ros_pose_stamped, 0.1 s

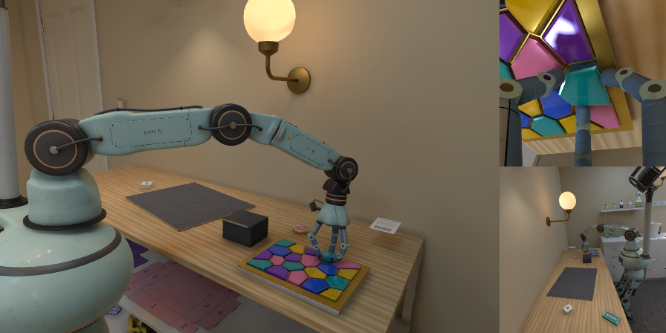R 497 -444 42, -14 0 -99, 58 -81 -8, 44, tips 0 -30 146, 26 15 147, -25 15 147. Base. Camera -322 -737 493, 79 57 -23, 59 -81 2
pose: {position: {x: 0.4967, y: -0.4441, z: 0.0421}, orientation: {x: -0.948, y: -0.310, z: 0.066, w: 0.021}}
gripper: {position: 0.0441}
thumb: {thumb_x: 0.0000, thumb_y: -0.0304, thumb_z: 0.1464}
index: {index_x: 0.0257, index_y: 0.0154, index_z: 0.1466}
middle: {middle_x: -0.0255, middle_y: 0.0154, middle_z: 0.1465}
base: {forward: 0.0000, left: 0.0000, turn_left: 0.000}

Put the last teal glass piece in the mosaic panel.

pose: {position: {x: 0.4966, y: -0.4445, z: 0.0435}, orientation: {x: -0.948, y: -0.310, z: 0.066, w: 0.021}}
gripper: {position: 0.0529}
thumb: {thumb_x: 0.0000, thumb_y: -0.0379, thumb_z: 0.1463}
index: {index_x: 0.0317, index_y: 0.0189, index_z: 0.1465}
middle: {middle_x: -0.0325, middle_y: 0.0189, middle_z: 0.1465}
